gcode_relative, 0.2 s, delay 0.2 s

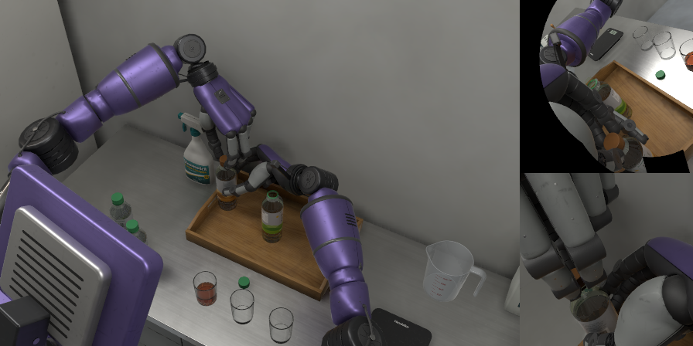R 890 139 122, -40 72 -57, 87 49 0, 53, tips 27 40 218, 41 120 219, 10 119 218, -18 75 98, -39 73 89. L 887 149 227, 0 0 -100, 24 97 0, 20, tips 29 -59 216, 42 -109 219, 11 -103 217, -18 -75 98, -39 -74 89. Camera -192 -586 1491, 61 34 -72, 49 -87 0

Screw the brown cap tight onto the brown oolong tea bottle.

T1 G91 G1 X0.0 Y0.0 Z0.0 A0.0 B0.0 C0.0 S57.8
T1 M100 (thumb) 0.3 -6.6 0.8
T1 M100 (index) 0.1 3.9 0.4
T1 M100 (middle) 0.0 3.4 0.2
T1 M100 (little) -1.1 0.7 0.4
T2 G91 G1 X0.0 Y0.0 Z0.0 A0.0 B0.0 C0.0 S24.9
T2 M100 (thumb) 1.6 6.0 1.0
T2 M100 (index) 0.5 -5.1 0.8
T2 M100 (middle) -0.2 -2.9 0.1
T2 M100 (little) -0.6 -0.1 1.2
